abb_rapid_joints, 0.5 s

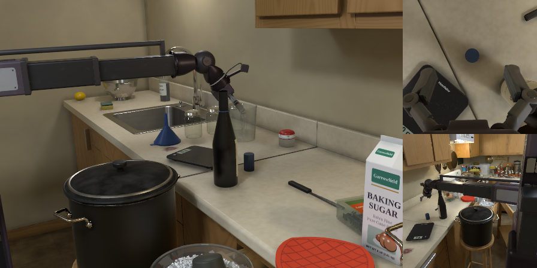R joints -80 169 206 -10 -55 -163, 239 949 1127, 23 54 -81, 92 -39 0, 70. Torso joints 785. Camera 1425 186 1428, -86 44 -26, 47 88 -4
MoveAbsJ [-80.3,169.3,206.0,-9.6,-55.0,-163.4], vmax, fine, tool0;
g_MoveTo 70.0;
Set_torso [784.6];

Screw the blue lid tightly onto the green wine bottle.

MoveAbsJ [-80.3,168.3,205.0,-9.8,-54.4,-163.3], vmax, fine, tool0;
Set_torso [726.8];
